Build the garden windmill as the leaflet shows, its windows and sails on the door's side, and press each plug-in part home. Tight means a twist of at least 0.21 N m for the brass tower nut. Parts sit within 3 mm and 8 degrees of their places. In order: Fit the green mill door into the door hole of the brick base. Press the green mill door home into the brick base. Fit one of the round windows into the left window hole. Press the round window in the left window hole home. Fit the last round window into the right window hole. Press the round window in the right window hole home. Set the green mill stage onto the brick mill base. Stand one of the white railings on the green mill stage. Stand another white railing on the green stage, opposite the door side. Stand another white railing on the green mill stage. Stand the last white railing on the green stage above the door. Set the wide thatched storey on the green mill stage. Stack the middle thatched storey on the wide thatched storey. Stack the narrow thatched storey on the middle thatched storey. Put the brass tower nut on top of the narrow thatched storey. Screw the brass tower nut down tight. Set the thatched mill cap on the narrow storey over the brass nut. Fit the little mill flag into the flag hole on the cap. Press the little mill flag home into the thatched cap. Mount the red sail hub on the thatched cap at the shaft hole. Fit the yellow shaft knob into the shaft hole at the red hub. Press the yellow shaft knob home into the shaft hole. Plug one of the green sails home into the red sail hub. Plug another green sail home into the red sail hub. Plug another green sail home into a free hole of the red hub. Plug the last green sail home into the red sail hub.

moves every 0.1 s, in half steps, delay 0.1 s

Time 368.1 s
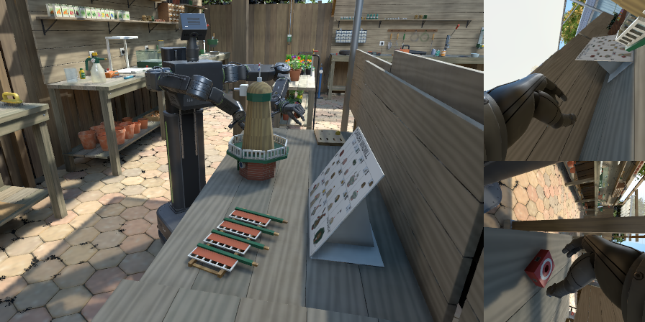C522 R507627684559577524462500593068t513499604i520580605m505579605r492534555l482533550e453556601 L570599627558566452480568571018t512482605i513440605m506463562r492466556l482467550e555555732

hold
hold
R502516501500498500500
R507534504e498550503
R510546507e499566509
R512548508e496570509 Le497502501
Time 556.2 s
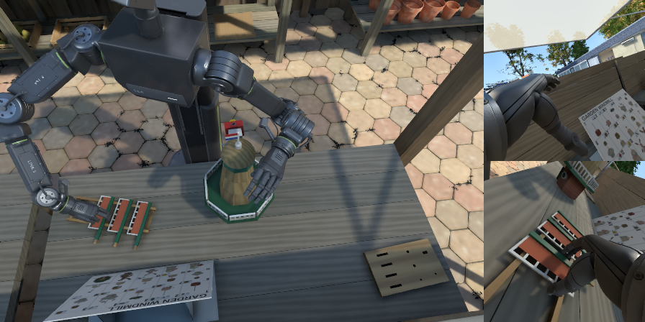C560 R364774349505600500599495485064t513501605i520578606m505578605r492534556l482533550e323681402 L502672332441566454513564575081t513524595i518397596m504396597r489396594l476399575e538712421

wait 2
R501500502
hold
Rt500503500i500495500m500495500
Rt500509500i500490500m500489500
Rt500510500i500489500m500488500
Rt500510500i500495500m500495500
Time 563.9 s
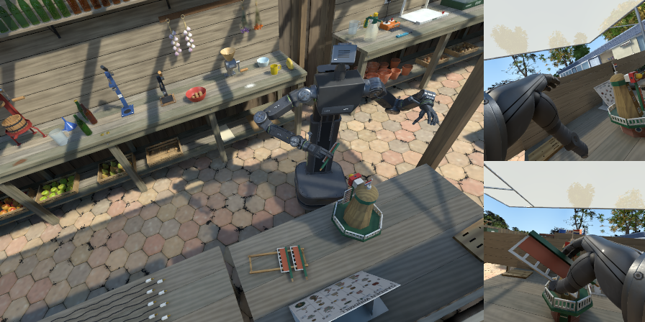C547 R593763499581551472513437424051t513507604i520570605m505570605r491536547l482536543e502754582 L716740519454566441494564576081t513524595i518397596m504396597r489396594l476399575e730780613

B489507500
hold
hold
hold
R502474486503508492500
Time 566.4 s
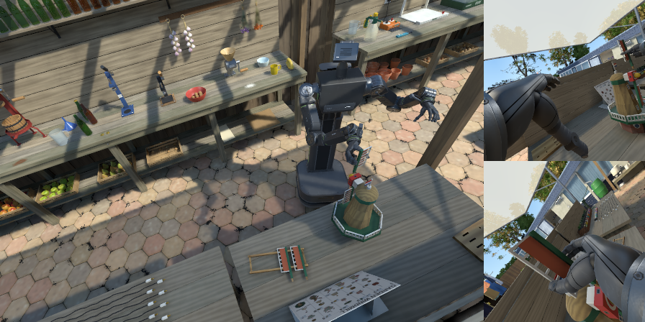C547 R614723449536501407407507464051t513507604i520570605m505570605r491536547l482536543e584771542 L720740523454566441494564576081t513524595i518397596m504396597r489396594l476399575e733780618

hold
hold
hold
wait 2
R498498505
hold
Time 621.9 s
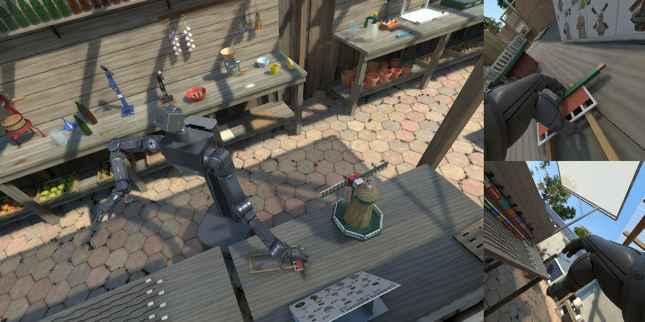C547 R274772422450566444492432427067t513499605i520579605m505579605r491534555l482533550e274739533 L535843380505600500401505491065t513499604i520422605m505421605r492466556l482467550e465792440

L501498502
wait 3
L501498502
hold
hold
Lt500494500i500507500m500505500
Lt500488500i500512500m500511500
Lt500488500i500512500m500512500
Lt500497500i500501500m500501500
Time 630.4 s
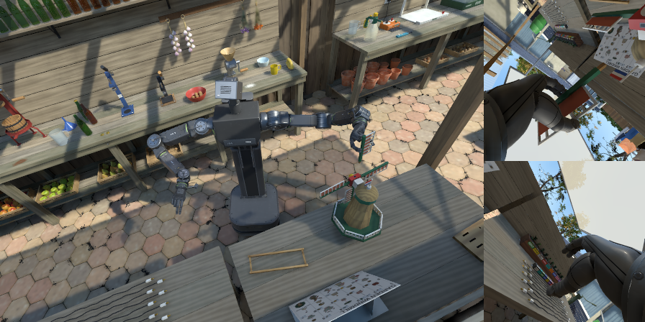C547 R382772428476566428521431430067t513499605i520579605m505579605r491534555l482533550e338738529 L614702450534501406594489534051t513492605i520429605m506428605r491464547l482465543e592742547

L499500498
hold
hold
hold
hold
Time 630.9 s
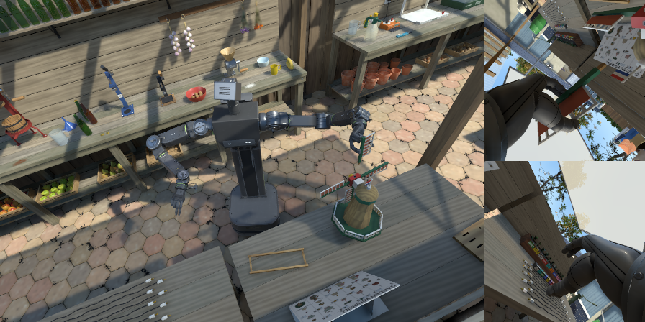C547 R381772427476566429521432430067t513499605i520579605m505579605r491534555l482533550e337738529 L614703449534501406593489534051t513492605i520429605m506428605r491464547l482465543e592742547

L496520500
L496544502
L498574501
L498588501
L497588499
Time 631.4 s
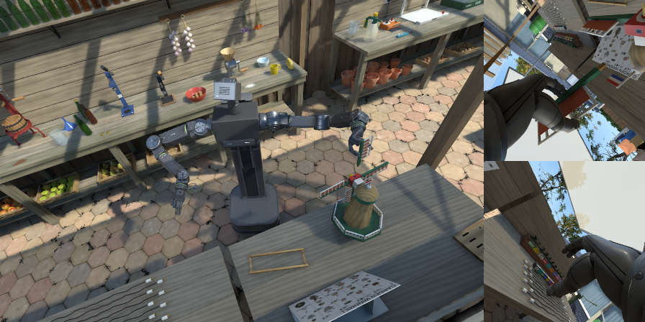C547 R381772427476566429521432430067t513499605i520579605m505579605r491534555l482533550e337739529 L613709448534501406593489534051t513492605i520429605m506428605r491464547l482465543e591746549

L496572500m498510499
L496546502500500500500
hold
L499506503
hold
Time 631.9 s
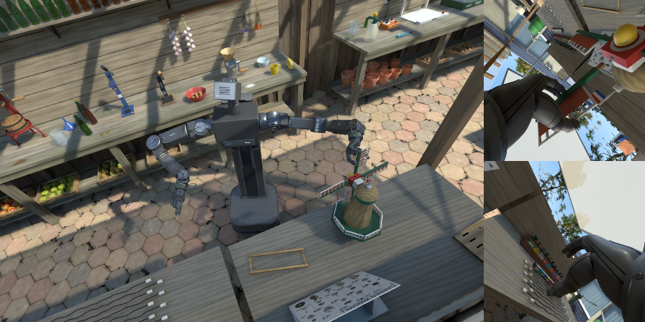C547 R381772427476566429521432430067t513499605i520579605m505579605r491534555l482533550e337739529 L613722448534501406593489534051t513492605i519429605m504428606r491464547l482465543e588753552

hold
hold
L499504503499500498500
L500510504
L500510504
L500506504499502498500
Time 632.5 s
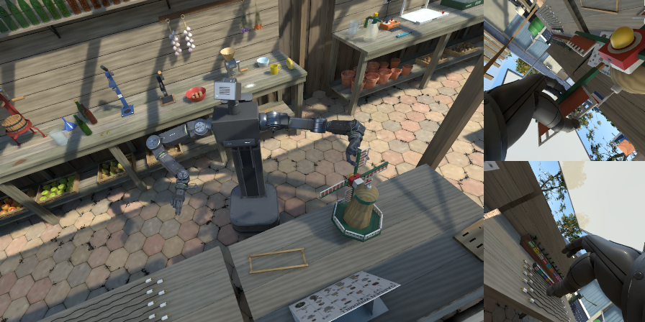C547 R381772427476566429521432430067t513499605i520579605m505579605r491534555l482533550e337739529 L613724448534501406593488534051t513492605i519429605m504428606r491464547l482465543e588754552

L499500503
hold
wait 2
L499498503
Lt500478496i500513499m501509498
L499502503
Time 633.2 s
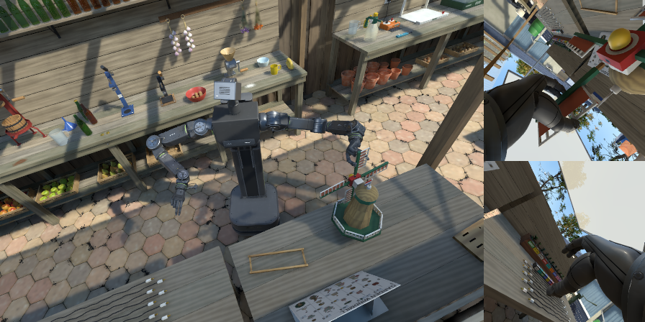C547 R381772427476566429521432430067t513499605i520579605m505579605r491534555l482533550e337739529 L613724448533500406594488533051t513492605i519429605m504428606r491464547l482465543e588754552

L501504502
L502506504499498498500
L502506504
L500508504
L499510503
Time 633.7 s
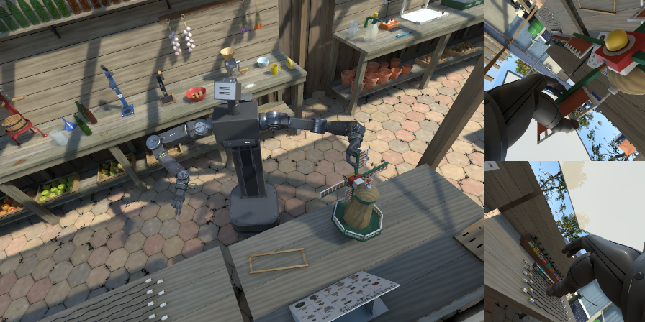C547 R381772427476566429521432430067t513499605i520579605m505579605r491534555l482533550e337739529 L614725448534500406593487534051t511492604i520429605m506428605r491464547l482465543e588755552

L499508503
Lt503479497i499512499m499510499
hold
Lt506478497
hold
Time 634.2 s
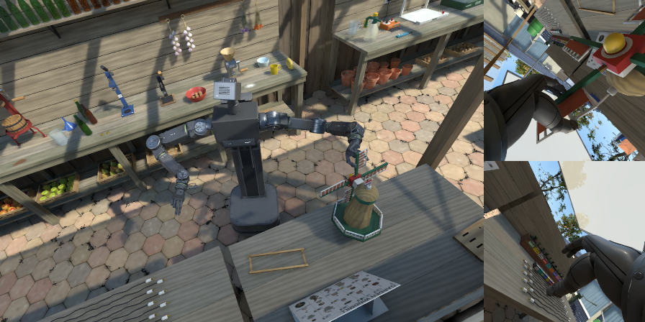C547 R381773427476566429521432430067t513499605i520579605m505579605r491534555l482533550e338739529 L613726448534500406593487534051t510492604i520429605m505428606r491464547l482465543e587756553

hold
hold
hold
L499500503
L499498503
L498498505
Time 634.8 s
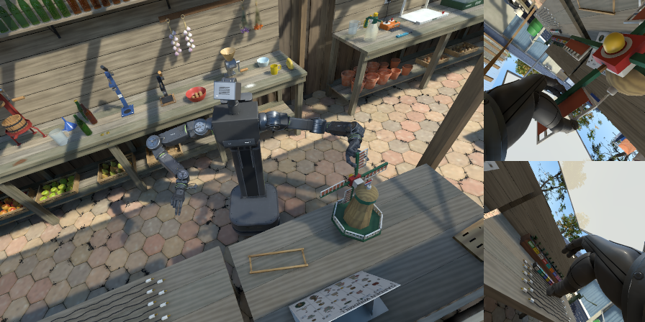C547 R381772427476566429521432430067t513499605i520579605m505579605r491534555l482533550e338739529 L613726448534500406593487534051t511492604i520429605m505428606r491464547l482465543e587756553

hold
hold
hold
L500502500
L502502499
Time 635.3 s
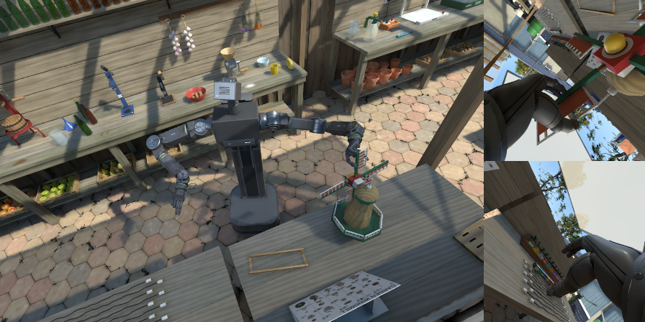C547 R381772427476566429521432430067t513499605i520579605m505579605r491534555l482533550e338739529 L613726449534500406593487534051t512492604i520429605m505429606r491464547l482465543e587756553

L503502497
L503502497
hold
hold
hold
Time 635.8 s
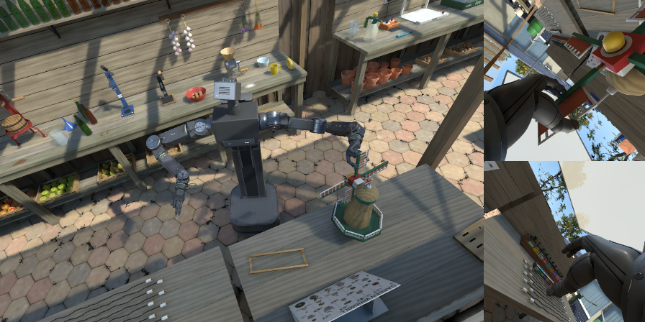C547 R381772427476566429521432430067t513499605i520579605m505579605r491534555l482533550e338739529 L614726448534500406593487534051t512492604i520429605m505429606r491464547l482465543e588755552

hold
L499502503
L500504504
L498504505t505478497i499512499
hold
L499504503
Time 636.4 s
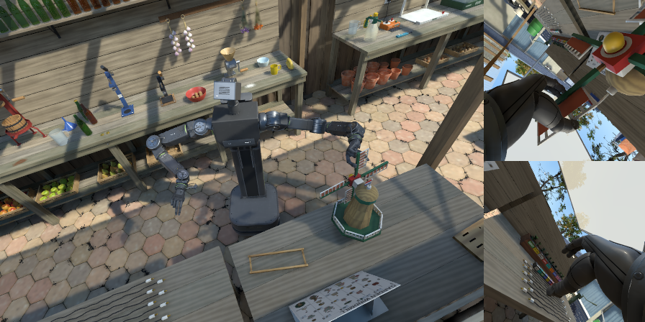C547 R381772427476566429521432430067t513499605i520579605m505579605r491534555l482533550e338739529 L613726448534500406593487534051t512492604i519429605m505429606r491464547l482465543e587755552

hold
L501504502
hold
hold
hold
L500492500
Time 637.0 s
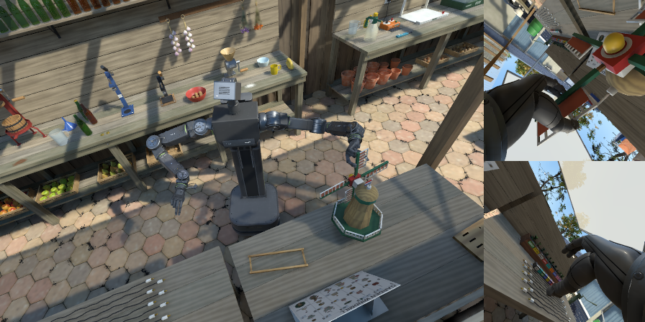C547 R381772427476566429521432430067t513499605i520579605m505579605r491534555l482533550e338739529 L613726448534500406593487534051t512492604i519429605m504429606r491464547l482465543e587756553

L498484501
L498482501
hold
Lt500477497
hold
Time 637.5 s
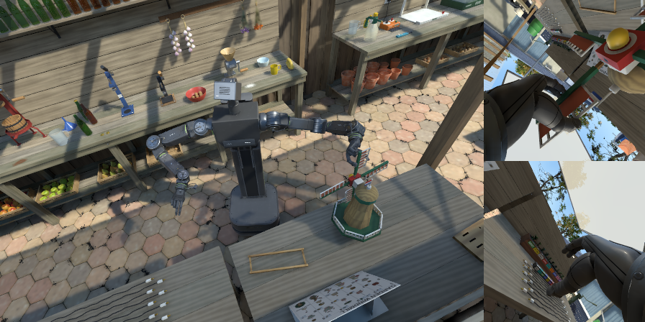C547 R381772427476566429521432430067t513499605i520579605m505579605r491534555l482533550e338739529 L613724448534500406593487534051t516493604i519429605m505429606r491464547l482465543e588754552

hold
hold
Lt499478497
hold
hold
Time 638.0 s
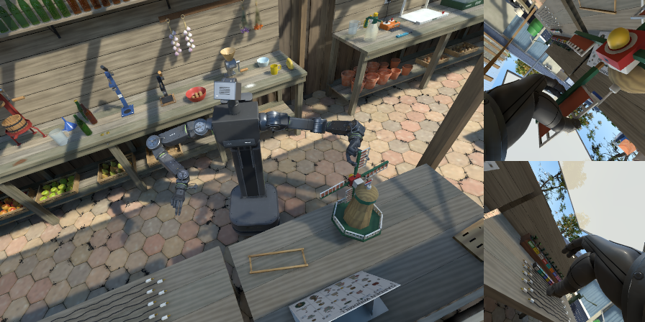C547 R381772427476566429521432430067t513499605i520579605m505579605r491534555l482533550e337739529 L613724448534500406593487534051t514492605i519429605m505429606r491464547l482465543e588754552

L496500502500502496500
L495504502503502492500
L495506502
L496506502
L499508503
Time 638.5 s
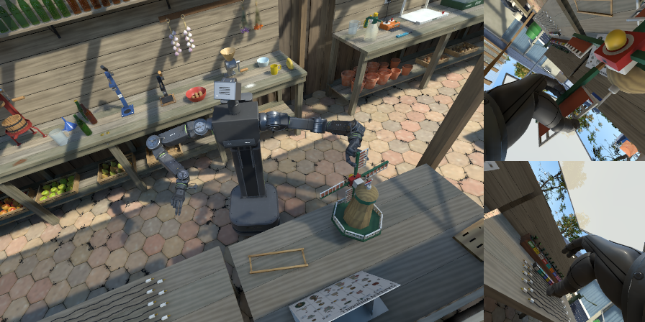C547 R381772427476566429521432430067t513499605i520579605m505579605r491534555l482533550e337739529 L613725448533500406593484533051t513492605i519429605m505429606r491464547l482465543e588754552

L501510502t499478496m501509498
hold
L499504503
hold
Lt503478497
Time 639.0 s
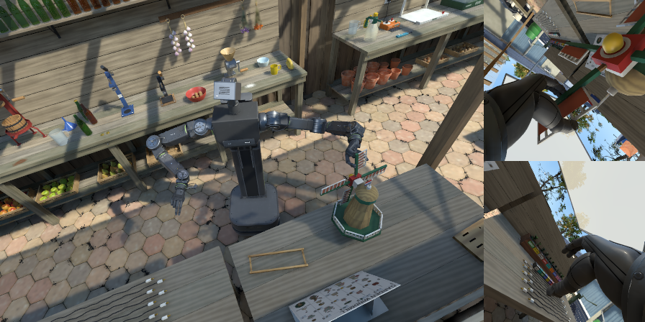C547 R381772427476566429521432430067t513499605i520579605m505579605r491534555l482533550e337739529 L613726448533500406593484533051t510492604i520429605m506428606r491464547l482465543e588755553

hold
hold
Lt505478497m499510498
L499502503
L501504502
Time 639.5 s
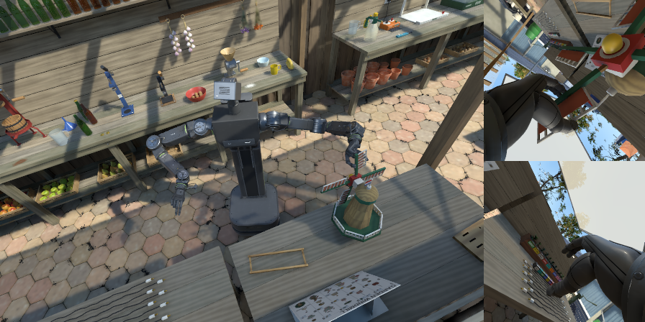C547 R381772427476566429521432430067t513499605i520579605m505579605r491534555l482533550e338739529 L613726448533500406593483533051t510492604i520429605m506428605r491464547l482465543e588755553

L501506502t506478497
hold
L499504503500500500500
hold
L501502502t508477497
hold
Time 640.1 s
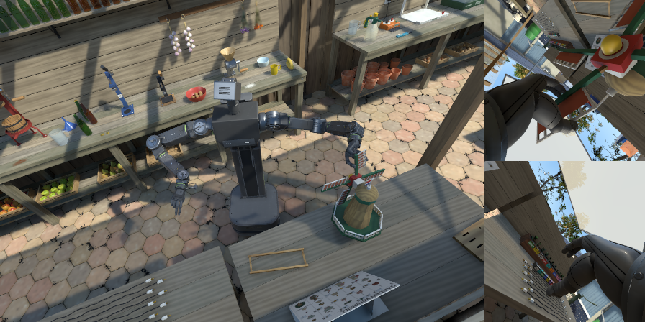C547 R381772427476566429521432430067t513499605i520579605m505579605r491534555l482533550e338739529 L613727448533500406593483533051t510492604i519430605m505428605r491464547l482465543e588755553

hold
L499498503
L497492503
L498492505
hold
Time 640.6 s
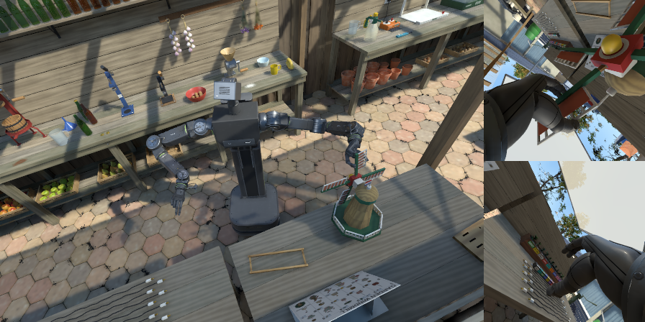C547 R381772427476566429521432430067t513499605i520579605m505579605r491534555l482533550e338739529 L613727448533500406593483533051t514493604i520430605m505429605r491464547l482465543e588755553

L498496505
Lt499477497m500508499
L498498501
L499498498t498478497
L500498496
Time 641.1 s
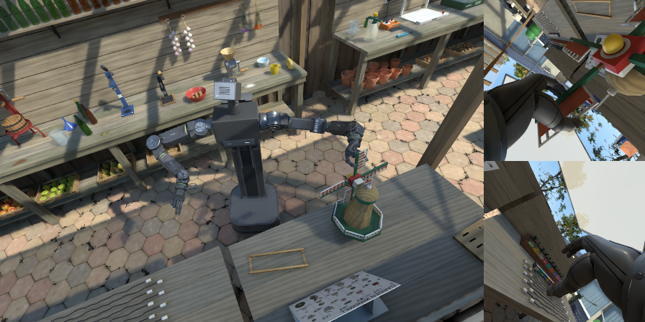C547 R381772427476566429521432430067t513499605i520579605m505579605r491534555l482533550e337739529 L613726448533500406593483533051t515492605i519429605m505429605r491464547l482465543e588755553

L503500497
L501500497
hold
Lt499478497
hold
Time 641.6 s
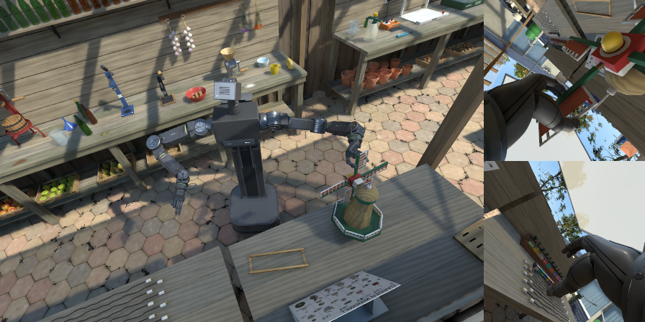C547 R381772427476566429521432430067t513499605i520579605m505579605r491534555l482533550e337739529 L613726447533500406593483533051t514492605i519429605m505429605r491464547l482465543e588754552

L500500504
L499502507
hold
hold
hold
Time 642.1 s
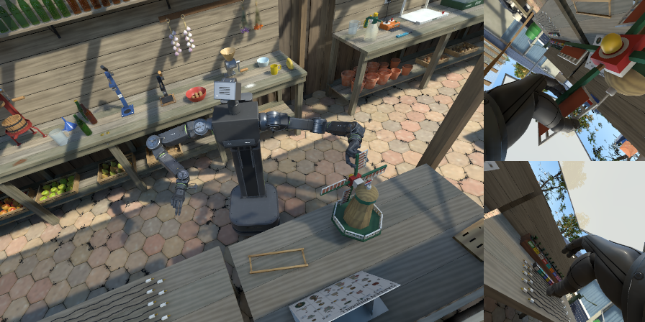C547 R381772427476566429521432430067t513499605i520579605m505579605r491534555l482533550e337739529 L613727448533500406593483533051t513492604i519429605m505429605r491464547l482465543e588755552

hold
L497488503
L496478502
L495470502
L494470501
L495476502
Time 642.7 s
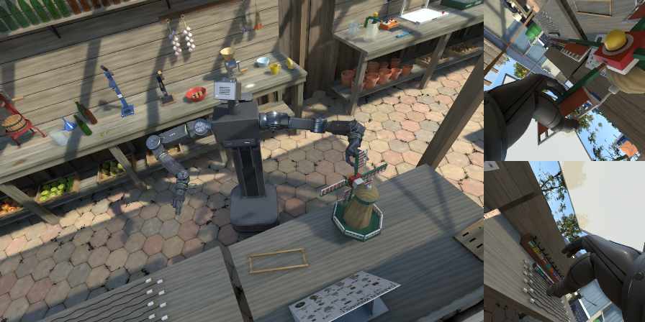C547 R381772427476566429521432430067t513499605i520579605m505579605r491534555l482533550e337739529 L613724448533500406593483533051t513492604i520429605m505429605r491464547l482465543e588754552

L496486502
hold
hold
hold
hold
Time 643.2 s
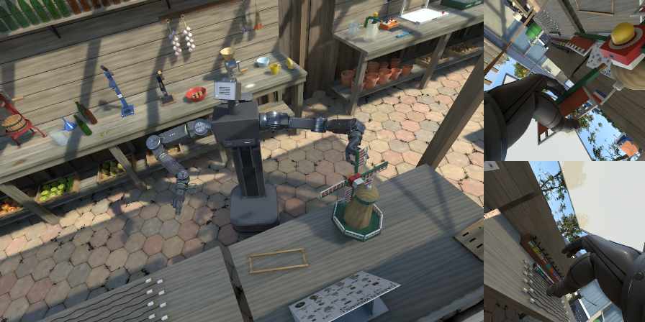C547 R381772427476566429521432430067t513499605i520579605m505579605r491534555l482533550e337739529 L612721448533500406593483533051t513492604i520429605m505429605r491464547l482465543e589753552

hold
hold
hold
hold
hold
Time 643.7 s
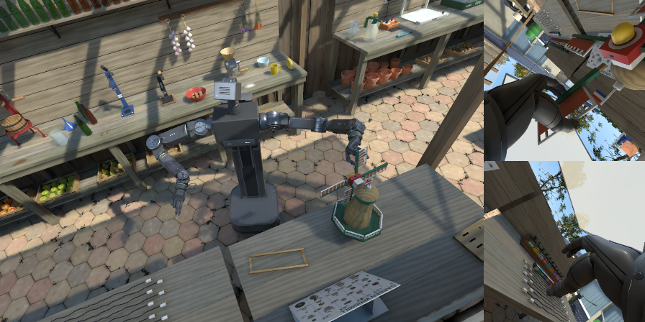C547 R381772427476566429521432430067t513499605i520579605m505579605r491534555l482533550e337739529 L612721448533500406593483533051t513492604i520429605m505429605r491464547l482465543e589753552

hold
hold
hold
hold
hold
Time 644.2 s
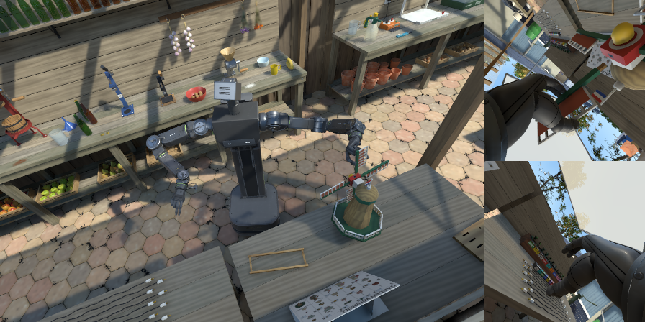C547 R381772427476566429521432430067t513499605i520579605m505579605r491534555l482533550e337739529 L612722448533500406593483533051t513492604i520429605m505429605r491464547l482465543e589753552

Lt500478497i500512499
hold
hold
hold
L496502502
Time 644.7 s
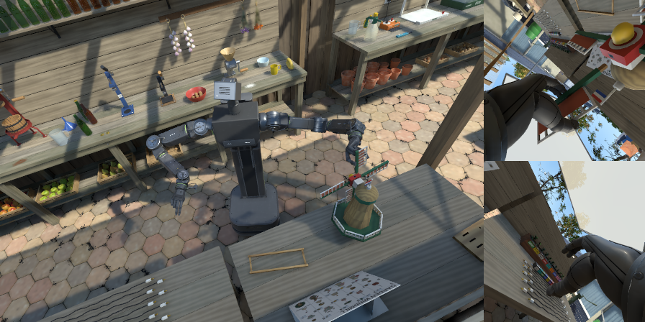C547 R381772427476566429521432430067t513499605i520579605m505579605r491534555l482533550e337739529 L612722448533500406593483533051t511492604i520429605m506428605r491464547l482465543e589753552

L496506502499498503500
L496506502
hold
hold
Lt503478497m499510499
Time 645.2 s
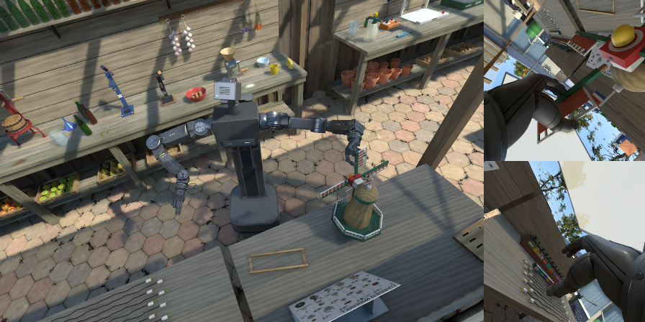C547 R381772427476566429521432430067t513499605i520579605m505579605r491534555l482533550e337739529 L612723448534500406593484534051t511492604i520429605m506428605r491464547l482465543e588753552

hold
hold
hold
hold
L497498503
hold
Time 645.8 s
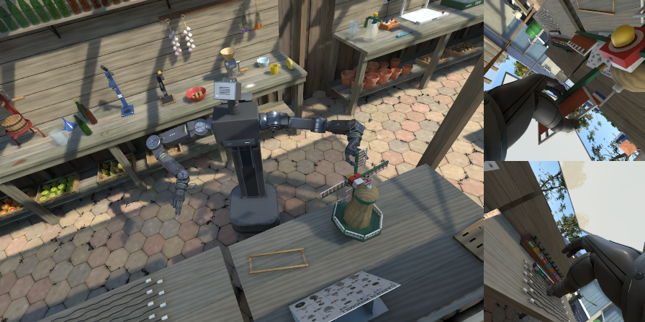C547 R381772427476566429521432430067t513499605i520579605m505579605r491534555l482533550e337739529 L612723448534500406593484534051t513492604i520429605m505428606r491464547l482465543e588753552

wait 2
L501506502497500503500
L503510503496502506500
L503510503
hold
L499502503498500501500
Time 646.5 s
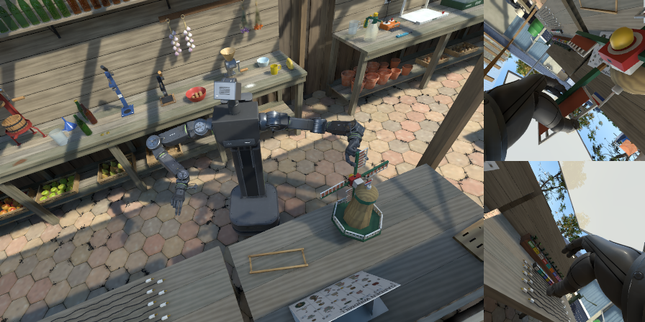C547 R381772427476566429521432430067t513499605i520579605m505579605r491534555l482533550e337739529 L612724448533500406593487533051t513492604i520429605m505428606r491464547l482465543e588755552

hold
hold
hold
L499500503
L500504504
L500506504
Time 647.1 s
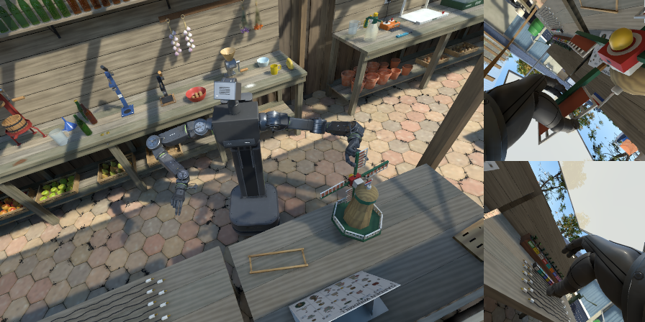C547 R381772427476566429521432430067t513499605i520579605m505579605r491534555l482533550e337739529 L612725448534499406593488533051t513492604i520429605m505428606r491464547l482465543e588755552

L500506504
L501508502e500498504
L501510502
hold
hold
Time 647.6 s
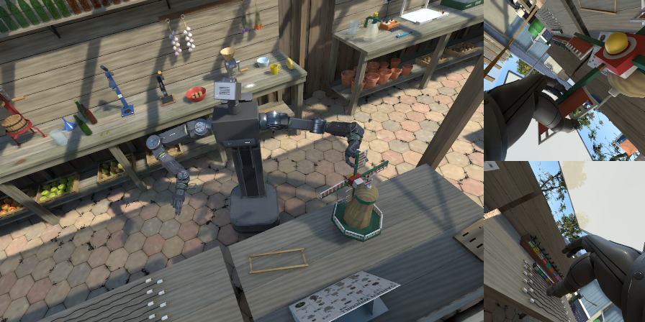C547 R381772427476566429521432430067t513499605i520579605m505579605r491534555l482533550e337738529 L612727448533499406593488533051t513492604i520429605m505428606r491464547l482465543e587756553

hold
hold
L500504504t503466491i498518497m500516496
L502510504t505454484i497525495m500522494
L502514504t505453483
L502516504t505452481i498528494m499524493
